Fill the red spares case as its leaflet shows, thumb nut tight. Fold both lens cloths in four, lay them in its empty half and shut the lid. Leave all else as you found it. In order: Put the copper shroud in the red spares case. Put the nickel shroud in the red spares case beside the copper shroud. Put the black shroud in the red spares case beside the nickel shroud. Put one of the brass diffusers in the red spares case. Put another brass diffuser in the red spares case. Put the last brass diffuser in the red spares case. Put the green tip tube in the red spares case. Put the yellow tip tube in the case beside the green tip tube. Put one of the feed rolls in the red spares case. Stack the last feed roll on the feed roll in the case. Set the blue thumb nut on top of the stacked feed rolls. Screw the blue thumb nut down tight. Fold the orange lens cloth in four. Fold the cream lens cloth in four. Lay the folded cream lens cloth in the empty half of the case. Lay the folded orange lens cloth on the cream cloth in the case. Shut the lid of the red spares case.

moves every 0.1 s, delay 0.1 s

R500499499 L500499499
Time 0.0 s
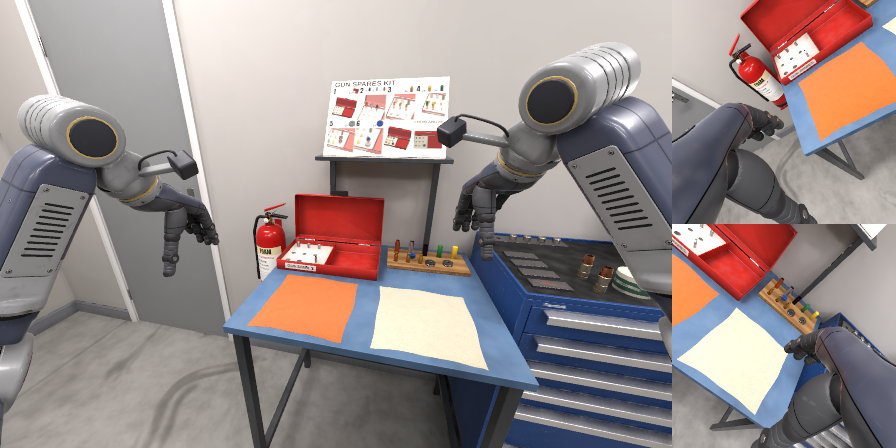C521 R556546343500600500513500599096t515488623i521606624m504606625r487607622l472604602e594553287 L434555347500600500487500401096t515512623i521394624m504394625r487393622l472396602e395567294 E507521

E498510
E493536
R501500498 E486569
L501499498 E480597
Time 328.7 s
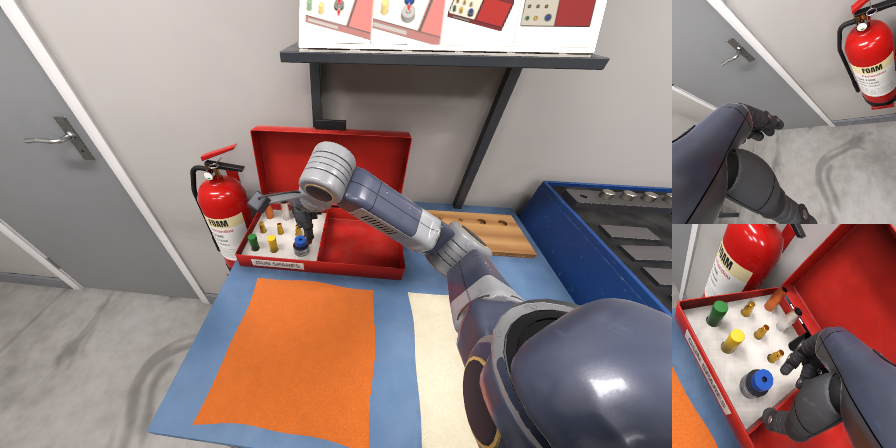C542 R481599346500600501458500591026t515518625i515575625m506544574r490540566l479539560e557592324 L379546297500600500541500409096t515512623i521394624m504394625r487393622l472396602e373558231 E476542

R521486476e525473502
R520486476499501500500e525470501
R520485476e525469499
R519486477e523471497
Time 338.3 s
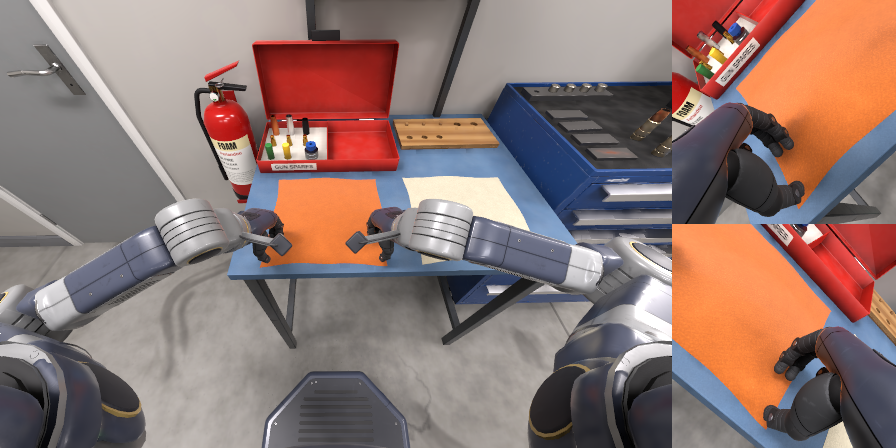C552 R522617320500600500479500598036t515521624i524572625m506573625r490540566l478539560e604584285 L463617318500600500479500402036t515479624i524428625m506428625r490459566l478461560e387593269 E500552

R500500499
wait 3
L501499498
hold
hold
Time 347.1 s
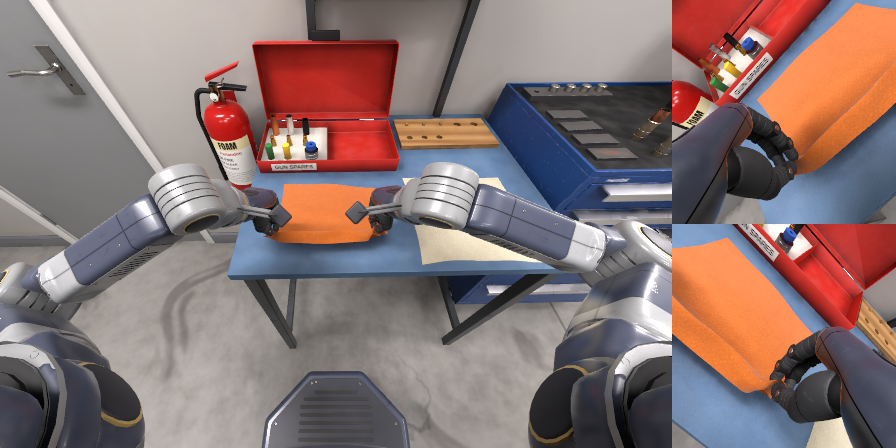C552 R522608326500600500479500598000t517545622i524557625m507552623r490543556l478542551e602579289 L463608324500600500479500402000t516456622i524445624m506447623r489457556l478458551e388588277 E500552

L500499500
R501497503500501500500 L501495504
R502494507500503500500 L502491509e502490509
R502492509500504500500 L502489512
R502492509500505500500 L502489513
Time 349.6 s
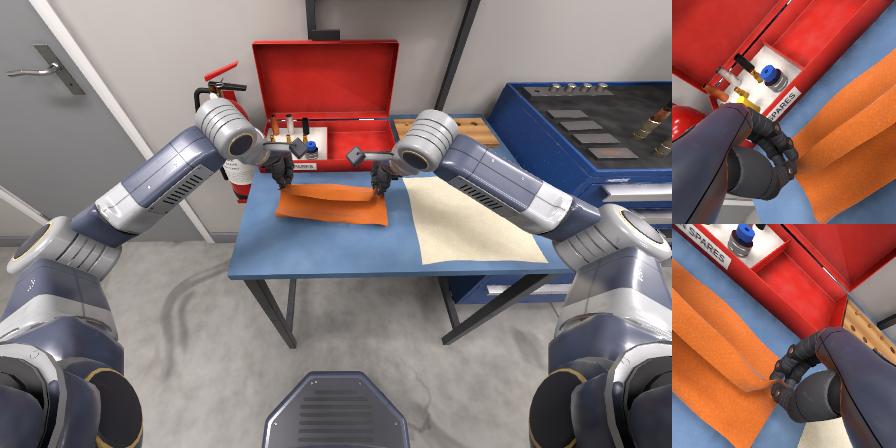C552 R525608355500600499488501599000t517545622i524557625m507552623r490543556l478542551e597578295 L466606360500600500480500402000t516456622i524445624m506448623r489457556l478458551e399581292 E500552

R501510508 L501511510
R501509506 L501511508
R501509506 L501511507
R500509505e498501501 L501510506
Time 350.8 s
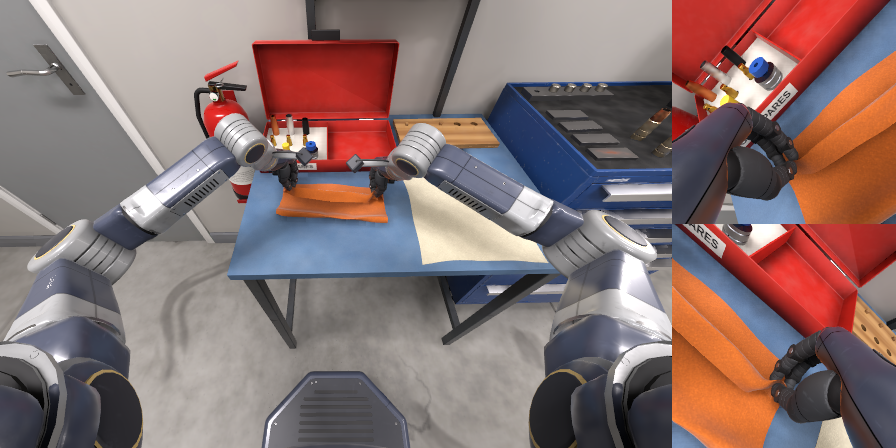C552 R525616361500600500489500599000t517545622i524557625m507552623r490543556l478542551e596580295 L467616367500600500479500402000t516456622i524445624m506448623r489457556l478458551e402584293 E500552

R500503501 L500503500
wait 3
Rt501517492i497490496m499495497l500500501 Lt502482491i498510496m499507496
Rt499501498i499500499m499505500r500500503l501499503 Lt500498498i499499499m500496500r500500503l500500501
Rt498483502i500511500m500516502r500497505l501498507 Lt499516502i500487501m500484502r501503505l501501504
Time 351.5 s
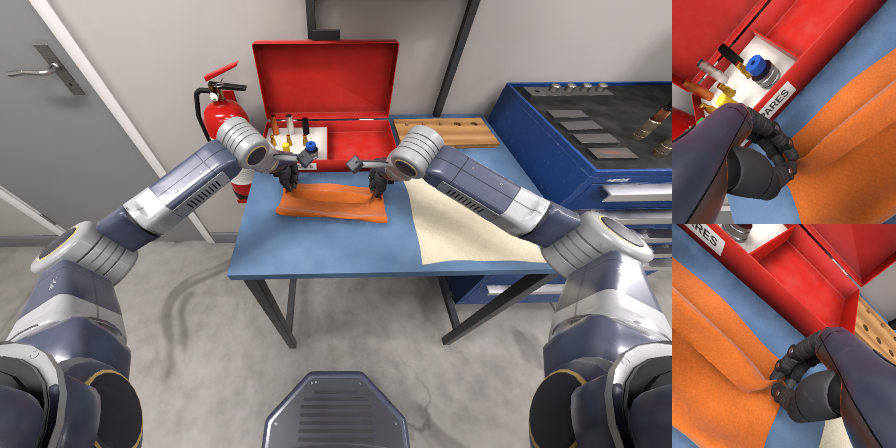C552 R526617361500600500489500599000t517545622i524557625m506552623r490543556l478542551e595581295 L467617367500600500479500402000t516456622i524445624m506448623r489457556l478458551e402585293 E500552

Rt498476503i500514501m500518503r500498508l501498505 Lt498522502i500484501m500482502r500502505l501502505
Rt498477503i500514501m500516502 Lt499523502i500485501m500484501
Rt499488501i500506501m500507501r500500504l500500502 Lt499512501i500493500m500493500r500500502
Rt500496500i500502500 Lt500504500i500498500r500500502l500500502
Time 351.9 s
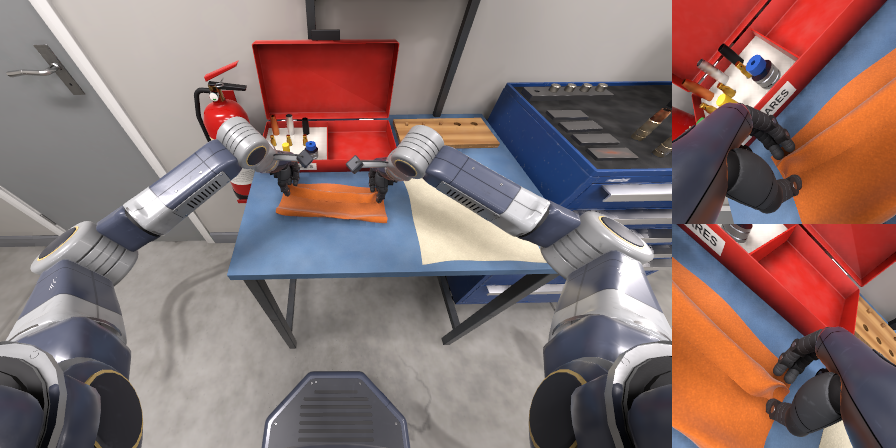C552 R526617361500600500489500599030t515525624i524571625m506570625r490540564l479539557e595581295 L467617367500600500479500402030t515475624i524430625m506430625r490460562l478460556e402585293 E500552

Rl500500502 Lr500500502
Lt500499500r500500502l500500502
Lr500500502
Lr500500502
Ll501501501
hold
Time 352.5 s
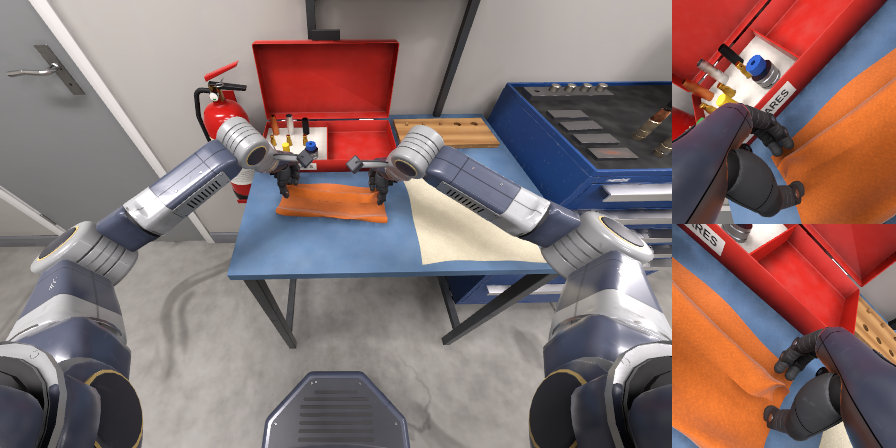C552 R525617361500600500489500599037t515521624i524573625m506573626r490540566l478539559e595581295 L467617367500600500479500402036t515479624i524427625m506427625r490460566l478460559e402585293 E500552

hold
R501495501 L499495500
R502491502 L499491502
R502489502 L499489502
R502489502 L499489502
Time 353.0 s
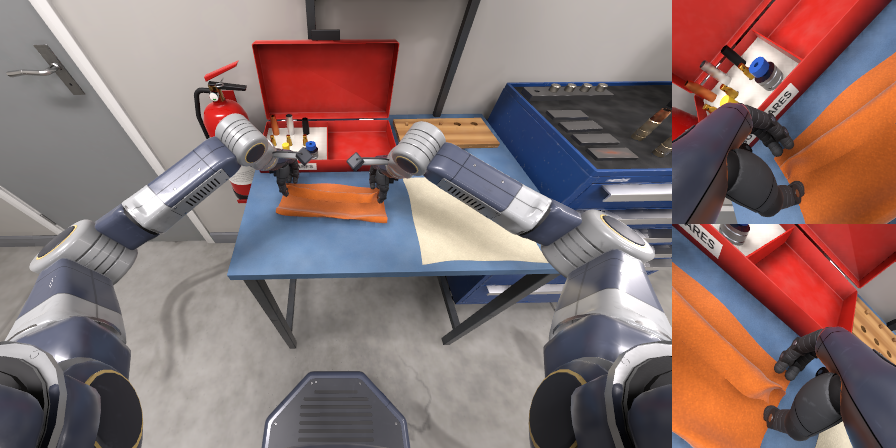C552 R526615362500600500488500599037t515521624i524573625m506573626r490540566l478539559e595580295 L467615368500600500479500402036t515479624i524427625m506427625r490460566l479461560e402584294 E500552

R502489502 L499489502
R502489502 L498489502
R505485501 L495485502e498489503
R508481501 L492481502
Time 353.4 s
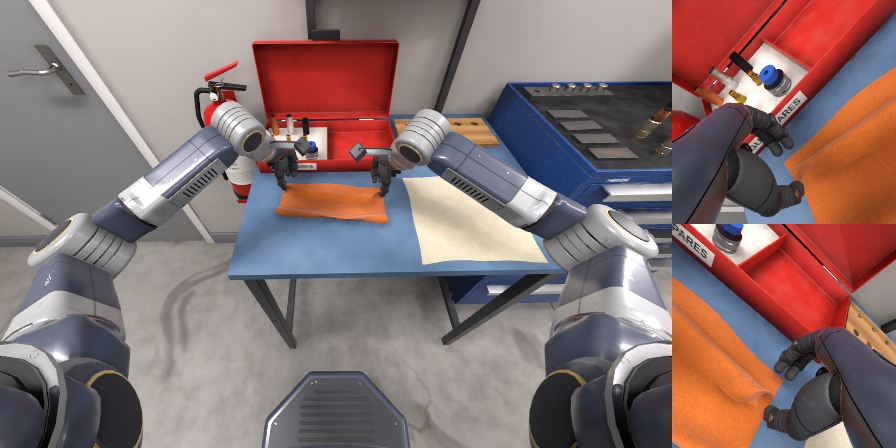C552 R527610363500600499488501599037t515521624i524573625m506573626r490540566l478539559e595577296 L466610369500600500479500402036t515479624i524427625m506427625r490460566l479461560e402581295 E500552

R509479501e503487501 L491480502
R509481501e504487500 L492481502
R505488500 L495488501
R502496499 L498496499
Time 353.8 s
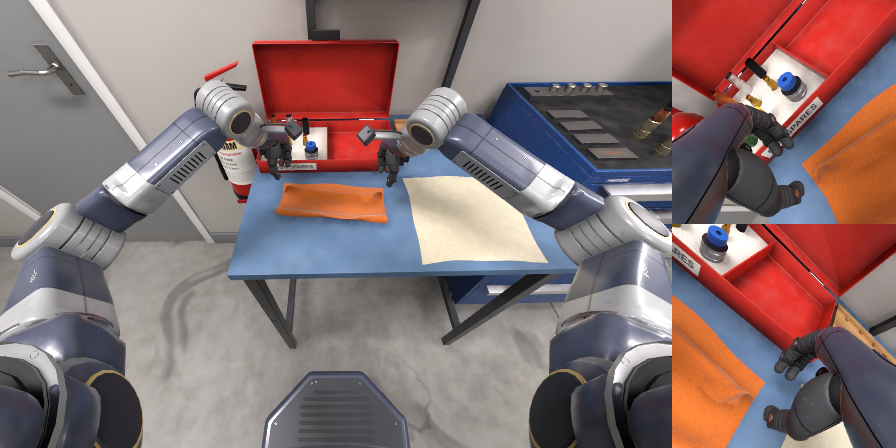C552 R531602364500600500489500599037t515521624i524573625m506573626r490540566l478539559e597573296 L462602371500600500479500402036t515479624i524427625m506427625r490460566l479461560e401577295 E500552

hold
L500499499
R499500498t500505500i500496500m500495500 Lt500496500i500504500m500503500
R497502496500499500500i500495500m500494500 L503502496500501500500t500495500i500505500m500504500
R494504493t500505500i500495500m500494500 L505505493500502500500i500505500m500504500
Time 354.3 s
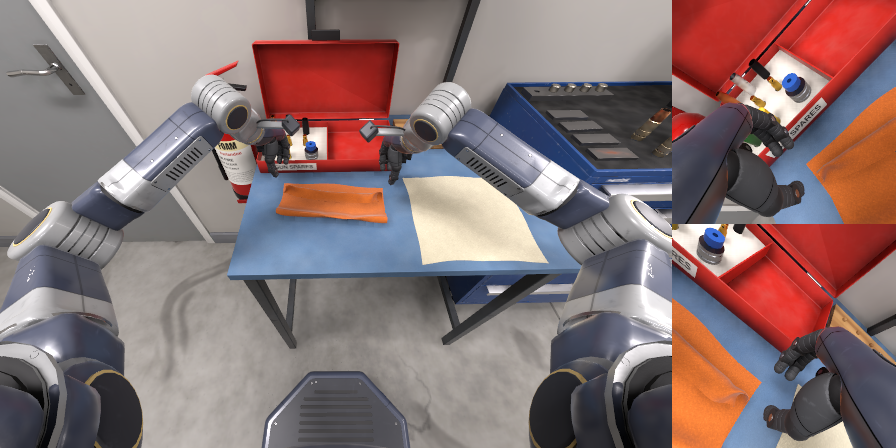C552 R531602364500600500489500599035t515522624i524572625m506572626r490540566l478539559e597573296 L462602370500600500479500402035t515478624i524428625m506428625r490460566l479461560e401576295 E500552

R493505492500498500500t500505500i500495500m500494500 L506506491500503500500t500496500i500505500m500504500
R493506491500498500500t500504500i500495500m500494500 L506505491500503500500t500496500i500505500m500504500
R493506492500498500500t500504500i500495500m500494500 L506505491500503500500t500496500i500505500m500504500
R493505492500498500500t500504500i500495500m500494500 L506506492500503500500t500496500i500505500m500504500
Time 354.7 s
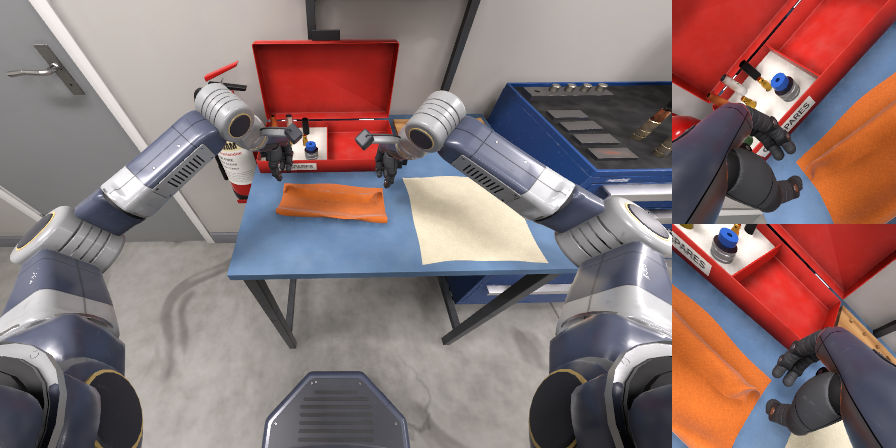C552 R528604361500600499486501599021t515528624i524565625m506563626r490540566l478539559e597575295 L465604367500600500476500403023t515472624i524435625m506433625r490460566l479461560e401579294 E500552

R493505492500498500500t500504500i500495500m500494500 L506506492t500496500i500505500m500504500
R493506492500498500500t500505500i500495500m500494500 L506505492500502500500t500496500i500505500m500504500
R493506492500498500500t500505500i500494500m500494499 L506505492500503500500t500496500i500505500m500504500
R493505491500498500500t500505500i500494500m500494499 L507506491500503500500t500496500i500505500m500504500
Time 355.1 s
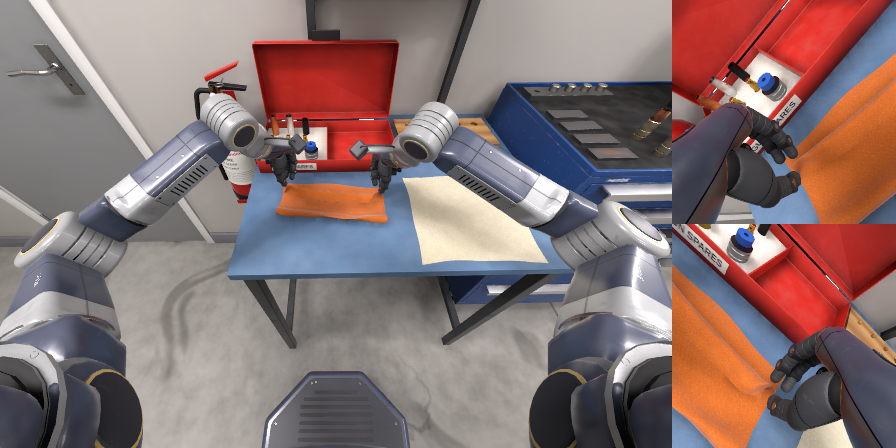C552 R525607358500600499483501599009t515533625i524559626m506556626r490540566l478539559e596576295 L467607364500600500472499404012t515467624i524441625m506438625r490460566l479461560e400581293 E500552

R492505491500498500500t500505500i500494500 L506506491500503500500t500496500i500506500m500504500
R493506492500498500500t500505500i500495500m500498500 L506506492500503500500t500496500i500506500m500504500
R493506492500498500500t500505500 L506505492500502500500t500496500m500504500
R493506493500498500500t500503499i499497499m500499500 L506505492500502500500t500496500m500504500
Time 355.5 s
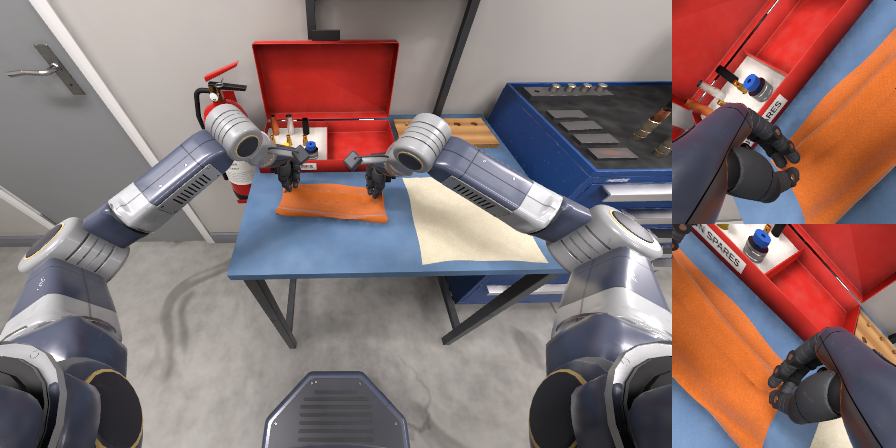C552 R522610355500600499480501598000t515539625i524552626m506550625r490540566l478539559e596578295 L470610361500600500468499405002t515463624i524448626m506443625r490460566l479461560e400583293 E500552

R496507495t500507497i499496498m500497498r500500499l501500499 L503507494t500495500m500505500
R499508498t501511496i498495497m500495497r500500497l501500497e501502499 L501509497t500497499i499502499m500501500e499503498
R500509499t500505499i499498499m500498499 L500510499t500492497i498504498m500503498r500500498l500500498
R500509499r500500497l500500497 L500509500r500500497
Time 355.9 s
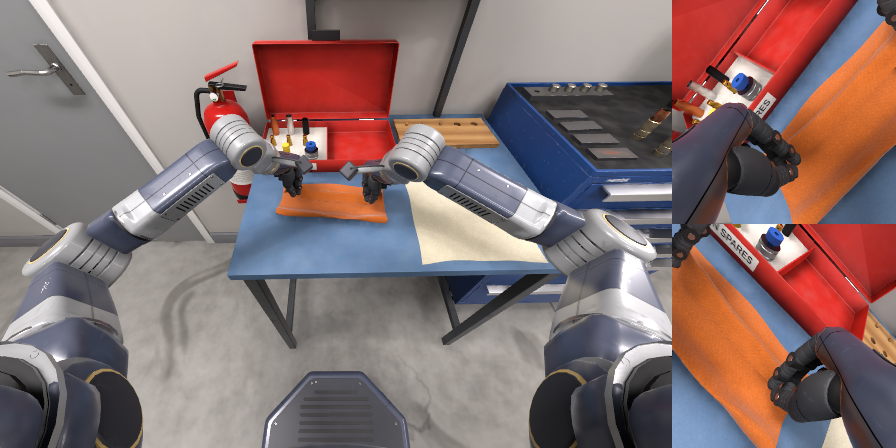C552 R520613353500600499478501598000t515542624i524550625m506550625r490540565l479539558e595580295 L471613359500600500466499406000t515459625i524449626m506448625r490460566l479461560e400585292 E500552

R500509499t500503499r500500497 L500509499t500496499i499502499m500501500r500500497l501500497
R500509499i500497499r500501498l500501498 L500509499r500500497
R501506499 Lm500501500l500499498
L500501499t501497499r500499498
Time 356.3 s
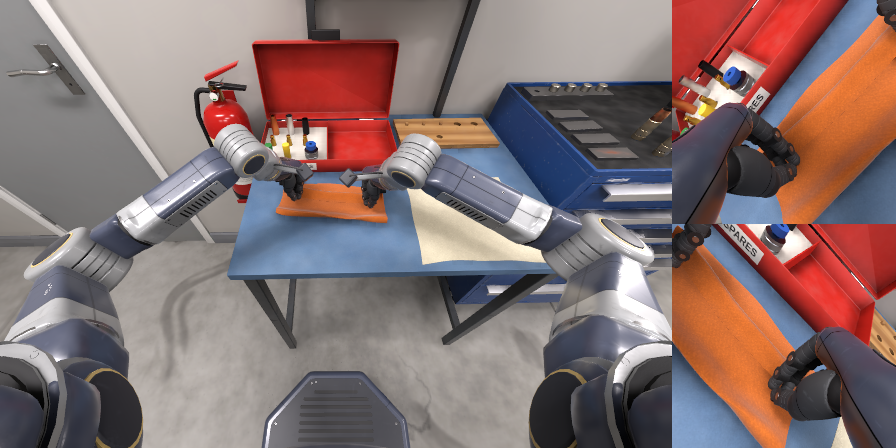C552 R520617353500600499478501598000t515542624i523551625m506550625r490540561l478540555e595582294 L471617359500600499466499406000t515458624i523449625m506448625r490460563l479461557e400587291 E500552

R500499499t501509497i499494498m499494498 Ll500499499
Rt501514495i498492498m499492497r500501498l500500499 Lr500499499
Rr500501497l500501498
hold
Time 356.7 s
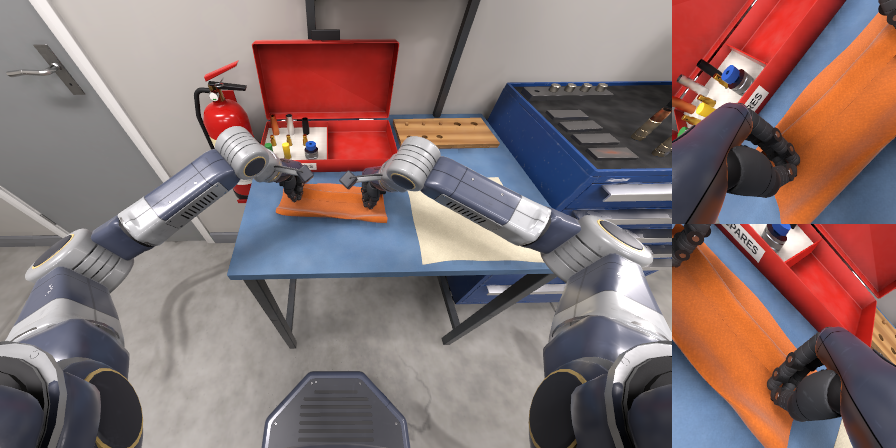C552 R520618353500600499478501598000t515542624i524549625m506549625r490541560l478540554e596582294 L471618359500600500466499406000t515458624i523449625m506448625r490459561l479460555e400587290 E500552

Rr500501498l500501498
Ri497493497r500501498
Rt500505498i499499499m500499498l500501499
Rt500501500i499500500m500501500r500500501l501499501
Rt501502499r500499503l501498503
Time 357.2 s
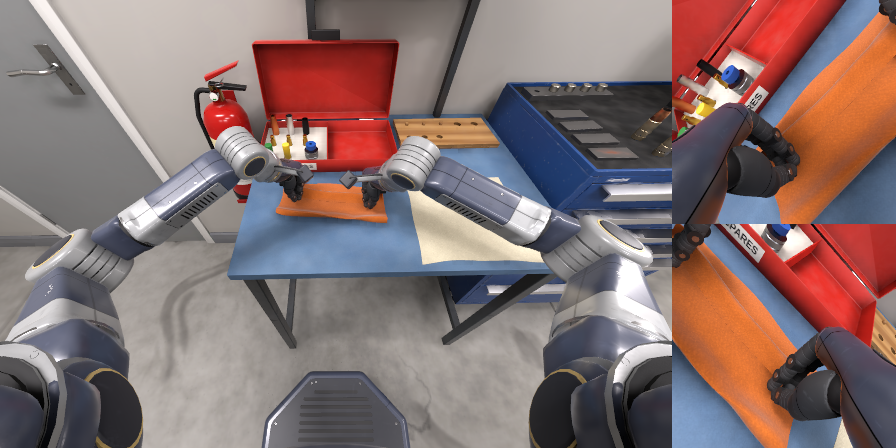C552 R520618353500600499478501598000t515542624i524549625m506549625r490543557l478542551e596582294 L471618359500600499466499406000t515458624i523449625m506448625r490459561l479460555e400587290 E500552

Rt501509497i498494498m500494498r500499503
Rt501514495i498491497m499491496r500500501l500500501
Rt501514495m499492496r500501498l500501499
Rl500501498
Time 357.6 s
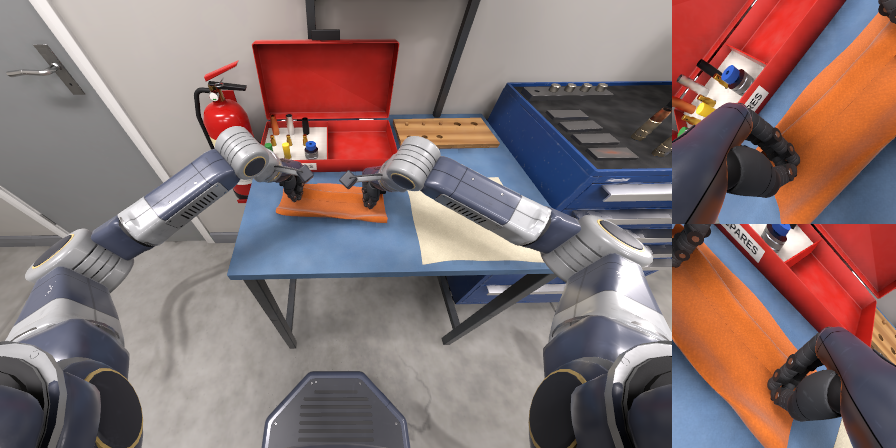C552 R520618353500600499478501598000t515543624i524549625m506548625r490542559l479540554e596582294 L471618359500600499466499406000t515458624i523449625m506448625r490459561l479460555e400587290 E500552

Rr499501497l500501498
Rt501503499i499499499m501500499
Rt500500499i500503500m501503500r500499502l501499502
Rm500502500r500498505l501498504
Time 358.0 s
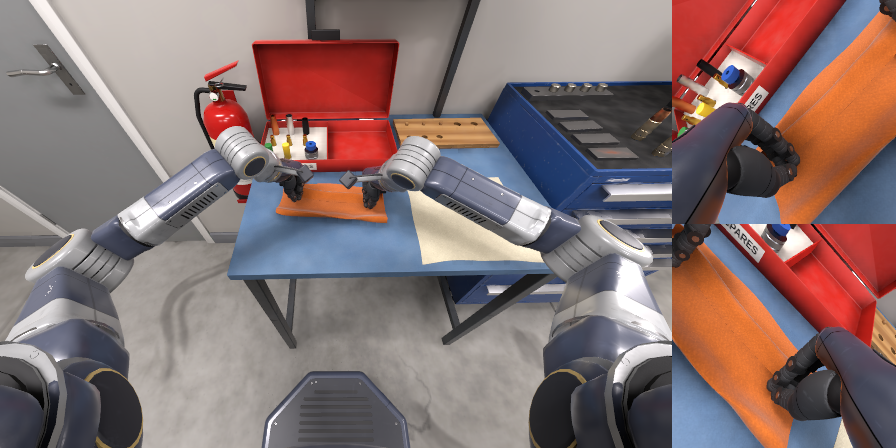C552 R520618353500600499478501598000t515541624i524548625m506549625r490543557l478542552e596582294 L471618359500600499466499406000t515458624i523449625m506448625r490459561l479460555e400587290 E500552

Rt501508497i499497499m499495499
Rt501514496i499495498m499492498r500500501l500500501
Rt502516495i498493497m500492496r500501497l500501498
Rm500493496
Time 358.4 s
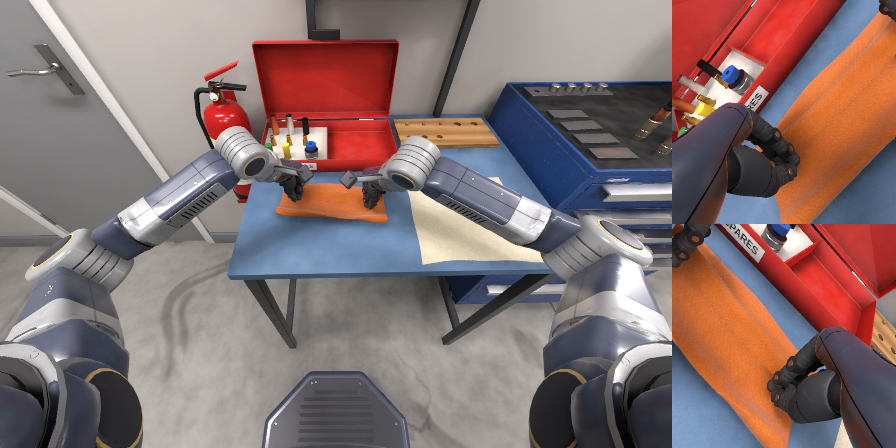C552 R520618353500600499478501598000t514541624i524547625m505548625r490541561l479540555e596582294 L471618359500600499466499406000t515458624i523449625m506448625r490459561l479460555e400587290 E500552

Ri498495498l500501498
Ri498495498r500501498l500501498
Rt500501500i500504501m500503500r500500501l501500501
Rt501500500r500499504l501499503
Rt500500499i501504501r500498506l501498505
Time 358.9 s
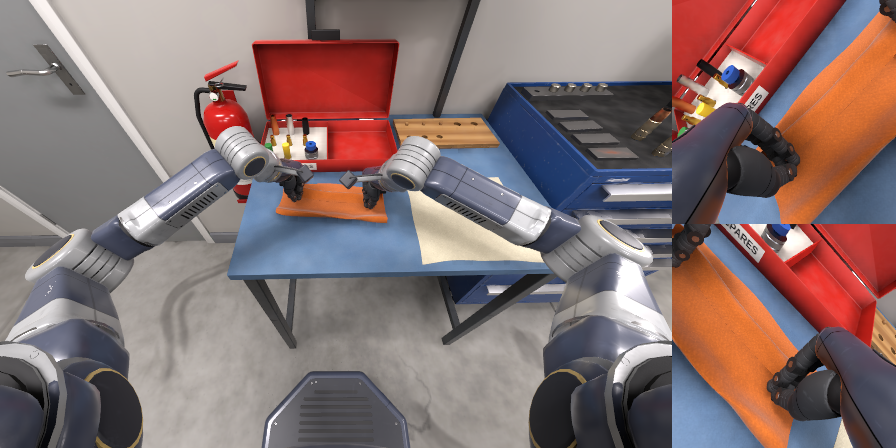C552 R520618353500600499478501598000t514541625i524548625m506549625r490542558l479541553e596582294 L471618359500600499466499406000t515458624i523449625m506448625r490459561l479460555e400587290 E500552

Rt501508497i500497499m499495498r500499503l500499503
Rt502514495i499494498m499492497r500500499l500500499
Rt502515495m499491497r500500497
Rt502515495i497494498r500500497l501501498
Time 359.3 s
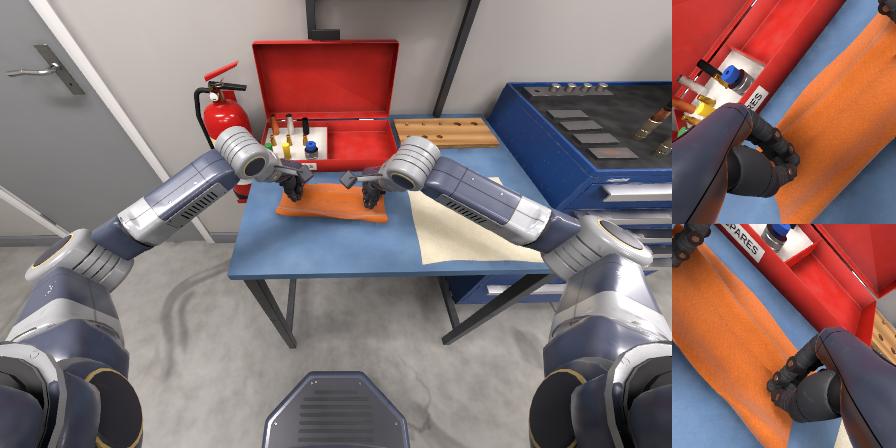C552 R520618353500600499478501598000t514542624i524547625m505549625r490541562l479540556e596582294 L471618359500600499466499406000t515458624i523449625m506448625r490459561l479460555e400587290 E500552

Rm500492496r500501497l501501498
Rl500501498
Rr500501497l500500498
Rt501503499i500500499m501501499r500501499l500501499
Rt501500499i501502500m500502499r500500502l500500502
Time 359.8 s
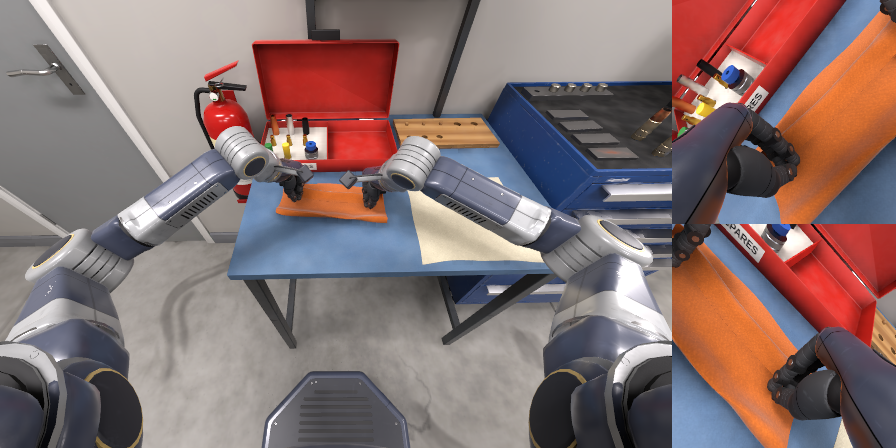C552 R520618353500600499478501598000t514543624i523548625m505548626r490542557l479541552e596582294 L471618359500600499466499406000t515458624i523449625m506448625r490459561l479460555e400587290 E500552

Rt501504498i500498499m500497498r500499504l500499503
R500500500t501510497i498493498m500492497r500499503 L500500500
R500501502t502514495i497491497m500490496r500500499l500500499 L500500502
R501501503 L501501503
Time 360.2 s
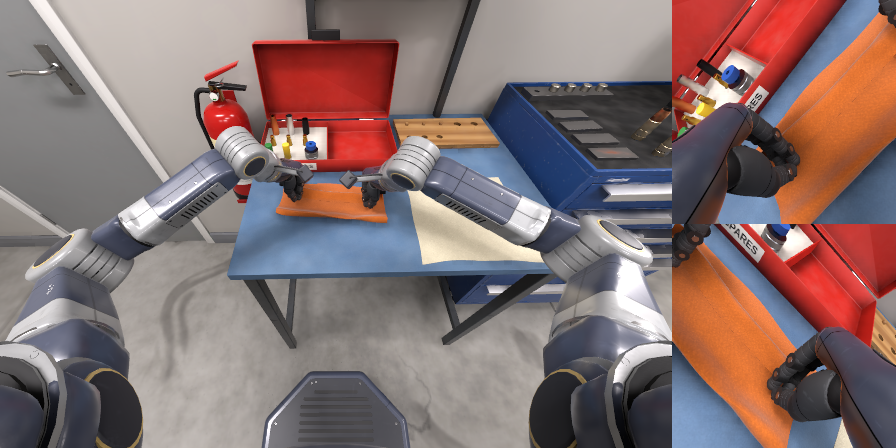C552 R520618354500600499478501598000t515543624i524549625m506549625r490541561l478540555e596582294 L471618359500600500466499406000t515458624i523449625m506448625r490459561l479460555e400587290 E500552

R501500505t501514495r500501497l501501498 L501500505
R500499507r500501497l501501498 L500500506
R500499507l500501498 L500499506i500504499
R500499506r499501498 L500499506t501493498i499508498m500503499
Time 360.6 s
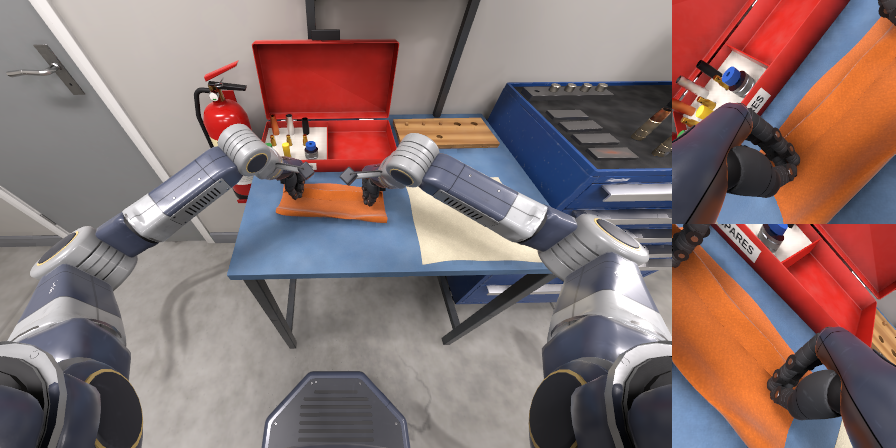C552 R520618356500600499478501598000t516543624i524549625m508548625r490542557l479541552e595582294 L472618362500600499466499406000t515458624i523449625m506448625r490459561l479460555e401587291 E500552

R501499507 L501499506t501488495i498510496m499505497r500500498l500500499
R501500507 L501499506t502486495i497510496m499505497r500499497l500500498
R501500507 L501500507t501494498i499500499m500501499
R501499507 L500500507t502497499i499498500l500499498
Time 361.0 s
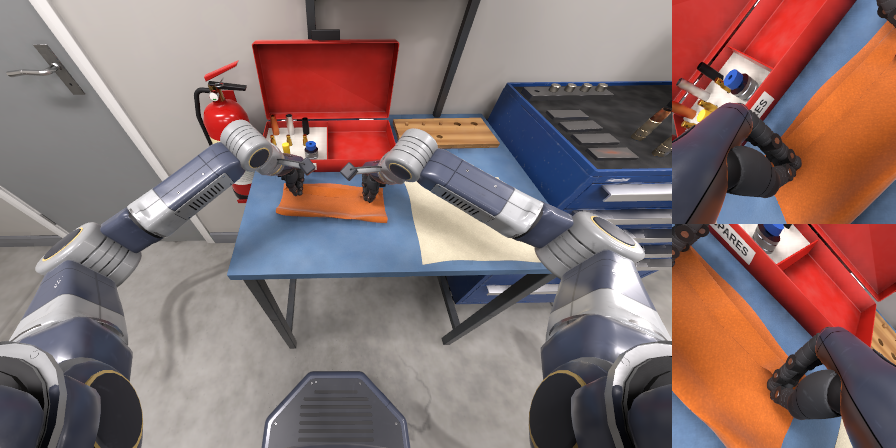C552 R520618360500600499478501598000t516543624i524549625m508548625r490543556l478542551e594582295 L472618365500600499466499406000t514457624i524454624m506450624r490458559l478460554e403586293 E500552

R500499507 L500499506t501497499i500497500m500500501r499500500l501500500
R500499506e498496503 L501499505r500500501l501500501
R501499506 L501499506m500501500r500501502
R501500506 L500499505t501497499l500500501
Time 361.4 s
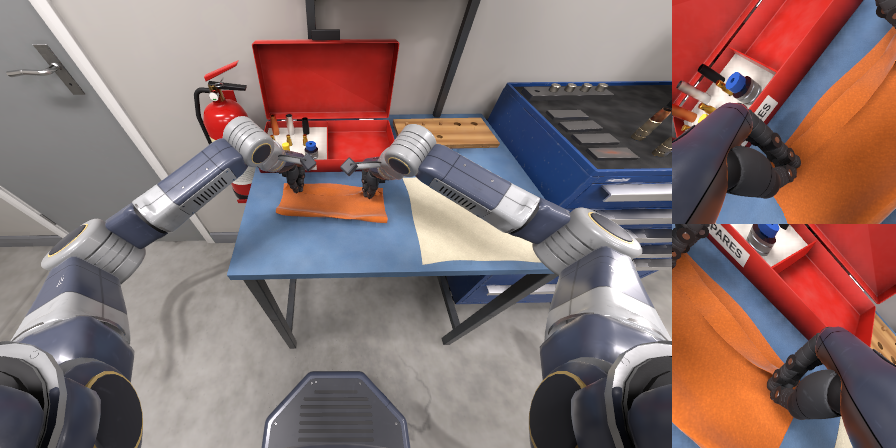C552 R521618363500600499478501598000t516543624i524549625m508548625r490543556l478542551e593581297 L472618369500600499466499406000t514459624i523453625m506449625r490458559l479459554e405586295 E500552

Ll500500501
R500499500 Lr500500501
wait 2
Li501498500
hold
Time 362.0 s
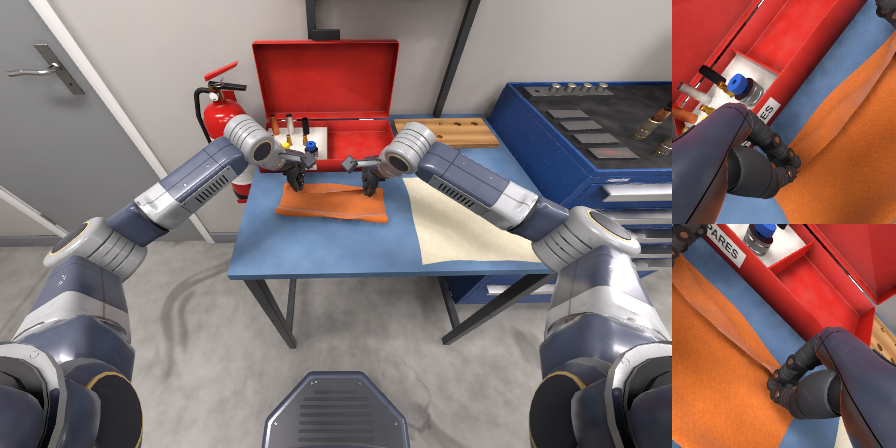C552 R521618364500600499478501598000t516543624i524549625m508548625r490543556l478542551e592581297 L472618369500600500466499406000t514459624i524453625m506449625r490459561l479459555e405585295 E500552

hold
hold
hold
hold
hold
hold
hold
hold
hold
hold
Li501497500
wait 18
Li500498500
hold
hold
hold
hold
R500499502 L501499502i501498500
R500499505 L501500505e502495503
R501499506 L501500505t501494498i500503499m500501499
R501499506 L500499505t501489496i499506498m500504498r500500499
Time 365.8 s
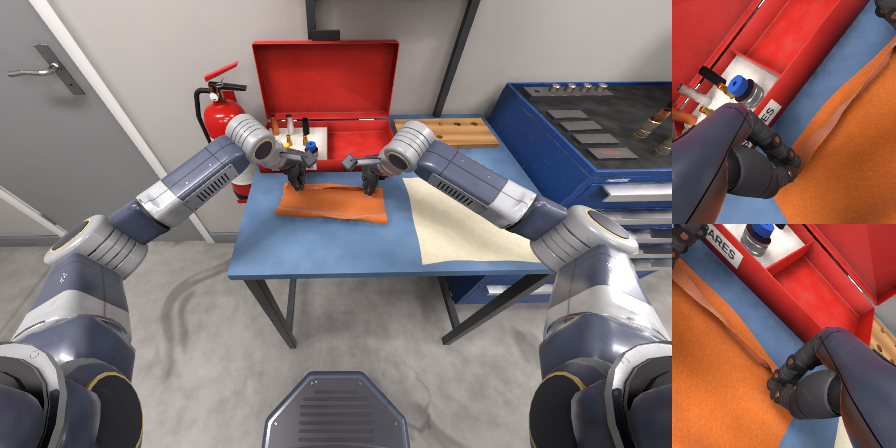C552 R521618366500600499478501598000t516543624i524549625m508548625r490543556l478542551e592581297 L472619371500600499466499406000t514459624i524452625m506449625r490459561l479459555e405585295 E500552

R500500505 L500499505t502486495i498507497m499505497r500499498l500500498
R500499505 L500499505r500499497
R501499506 L500499505l500499498
R501499506 L501499505t502487496r500499498l500499498
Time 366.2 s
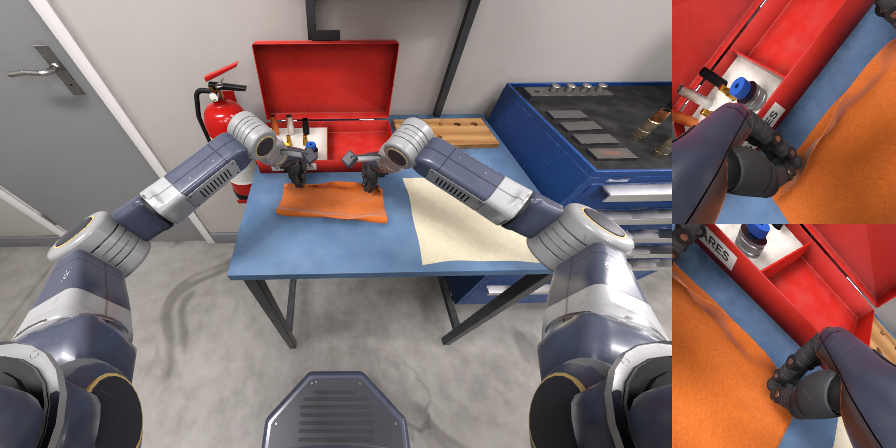C552 R521618369500600499478501598000t516543624i524549625m508548625r490543556l478542551e591580298 L472619373500600499466499406000t514457623i525454624m506449624r490458558l478459553e407584297 E500552

R500500506 L501500505r500499498
R500500506 L501500505
R500499505 L500499505t502488495
R501498505 L500498504
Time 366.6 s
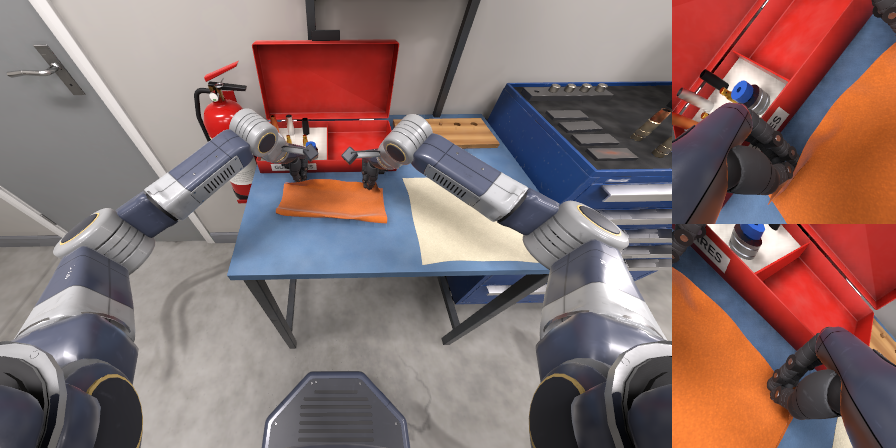C552 R521619372500600499478501598000t516543624i524549625m508548625r490543556l478542551e589580299 L473619376500600499466499406000t514456624i525454624m505449624r490457556l478458551e408583298 E500552

R501494504 L500494503
R500490502 L500490502
R500488501 L500488501
R501487500 L499487500
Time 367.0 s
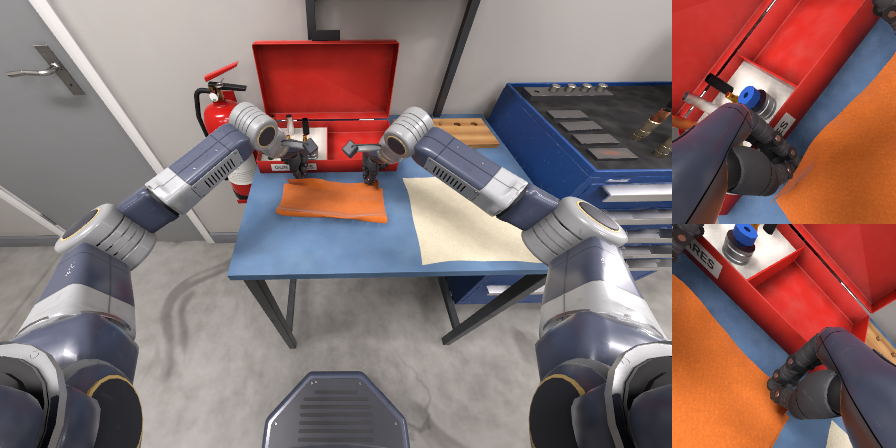C552 R521616374500600499478501598000t516543624i524549625m508548625r490543556l478542551e588579300 L473616378500600500466499406000t514456623i525454624m505449624r490457556l478458551e409582299 E500552

R506483496e505490500 L494483496
R511479492e510488497 L488478493
R514477490 L485476491
R513478490t499502499i499500499m498501499r500499502l501499502 L486478492
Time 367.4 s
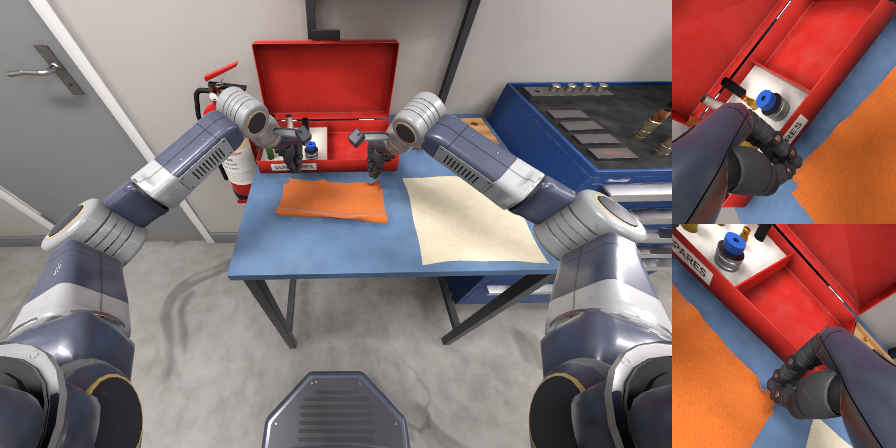C552 R525608372500600499478501598000t516543624i524549625m508548625r490543556l478542551e591575299 L469608376500600500466500406000t514456623i525454624m505449624r490457556l478458551e407579299 E500552

R508487493t499501500i499501500r500498505l501498504 L492487495t502492497i497501499m500504498
Rt500500499i500501500m498502500r500498506l501498505 L497495498
R500499499t500503498i500498499m499499499 Lt501496499i498500500m501502500r499499499l500499499
Lt501498500i499501500m501501500r499500501l501500501
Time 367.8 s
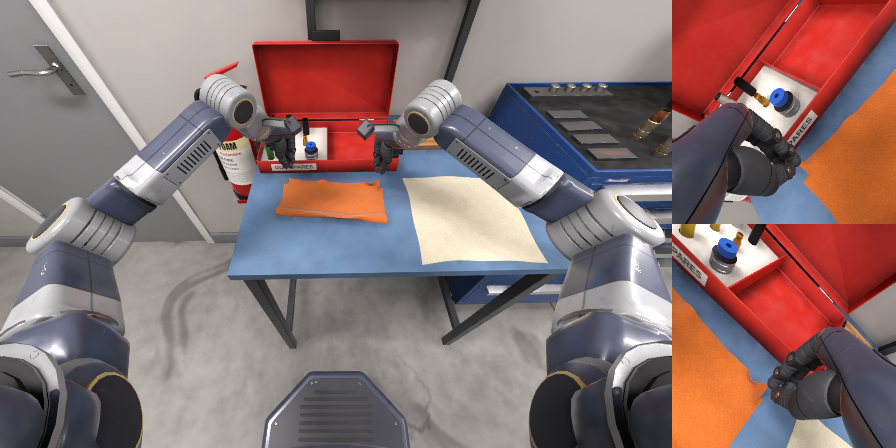C552 R527604370500600499478501598000t515543624i524551626m506550625r490541562l479539556e594573298 L466604375500600500466500406000t514456624i524450625m506448625r490457556l478458551e404577297 E500552

R500499499r500500499l500501499 Lr500501502l501501502
Lt501498499i500501499m499501499r500502503l501502503
Lt501499499r500501503l500501503
Rt501503500 Lt501498498r500501503
